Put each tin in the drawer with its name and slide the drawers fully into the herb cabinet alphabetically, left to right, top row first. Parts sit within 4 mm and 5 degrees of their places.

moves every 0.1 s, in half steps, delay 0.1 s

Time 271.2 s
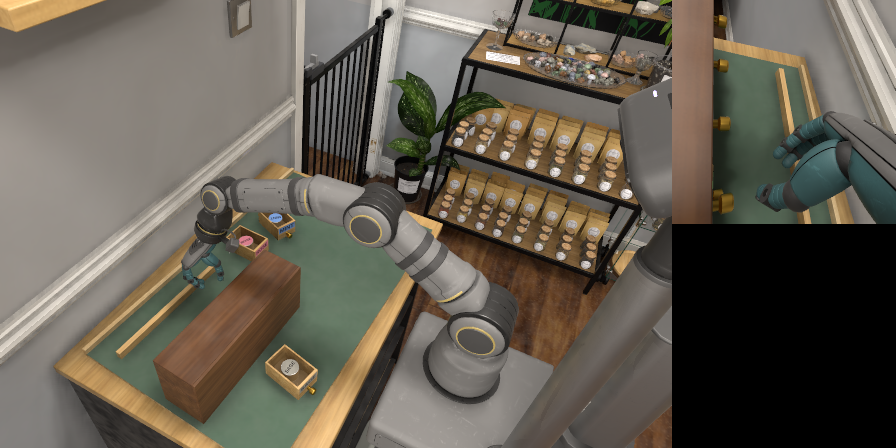C543 R446705427528596501408527470029t513518604i518560605m504559605e526634408

R521486501482458512500t500508499i500493499m500498500
R521492501484458511500t500498501i500501501m500501501
R521496501482458510500t500499500i500501500m500501500
R522504502482458510500
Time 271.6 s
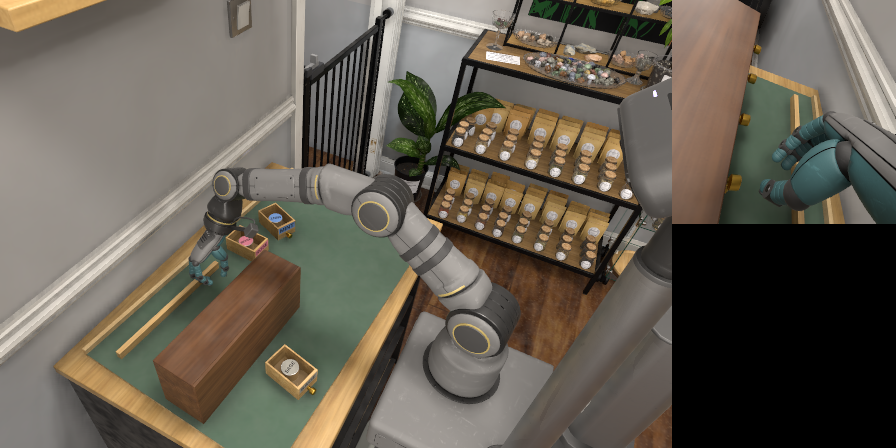C543 R449703427521598498416518448022t513522604i518556605m504558605e528634412

R522514502480460509500
R518538502482464505500
R516560501484470502500
R516576498488478500500
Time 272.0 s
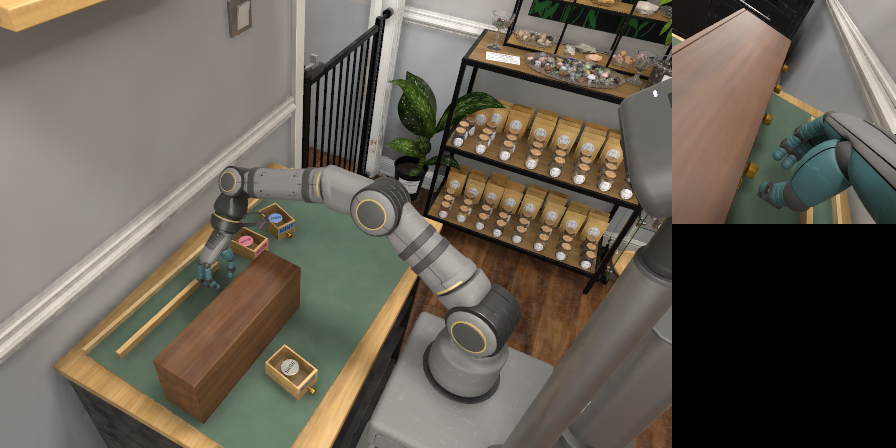C543 R452708427518598492432506427025t513521604i518558605m504558605e528642419

R519576496491484499500
R519556493492492497500
R517534492495496497500
hold
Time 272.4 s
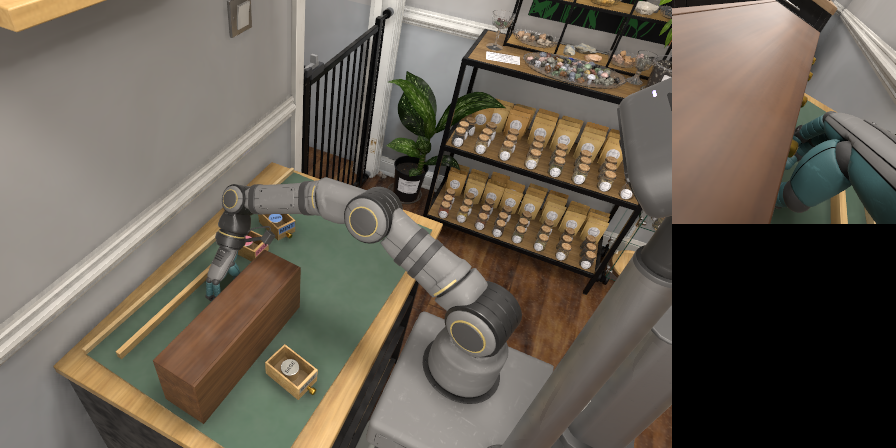C543 R455718426520597488437503422025t513521604i518558605m504558605e526648421

R507504497
hold
hold
hold
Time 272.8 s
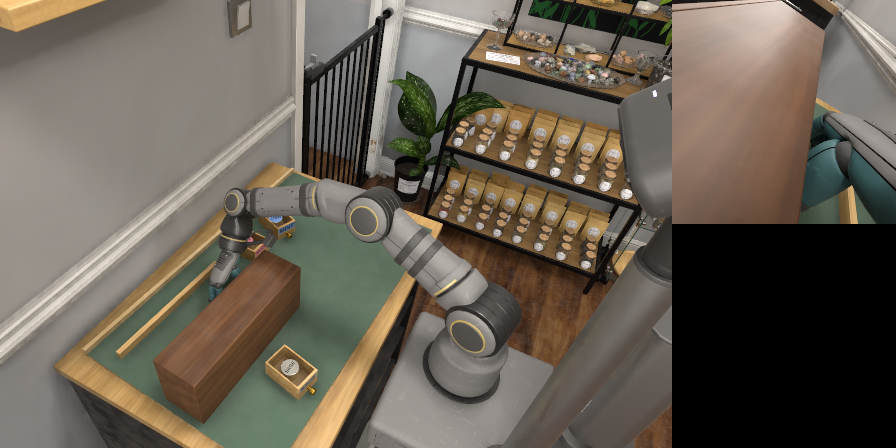C543 R456720425520597488437503422025t513521604i518558605m504558605e527648421

Rt500505500i500496500m500495500
hold
Ri500495500m500495500
Rt500504500i500495500m500495500
Rt500503500i500495500m500496500
